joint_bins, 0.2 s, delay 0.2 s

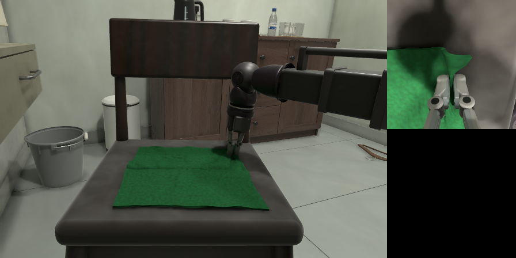R joints -17 68 68 4 -86 47, 646 198 480, 4 8 -100, -49 -87 -9, 4. Torso joints 175. Camera 135 590 755, 84 -44 -32, -46 -89 3

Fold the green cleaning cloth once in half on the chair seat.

128 128 128 128 128 128 0 132
